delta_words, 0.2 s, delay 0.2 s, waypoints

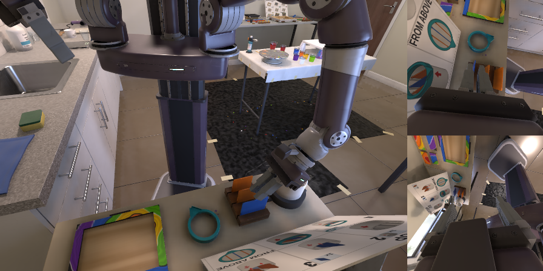R -296 136 441, 41 91 -5, -54 28 79, 94. L 148 446 319, -62 77 -19, -28 1 96, 13. Base. Camera 567, 1 63 78, 100 -1 0

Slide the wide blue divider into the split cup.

R right 0 tipaway 0 L left 2 down 31 away 1 tipaway 0 B500500500
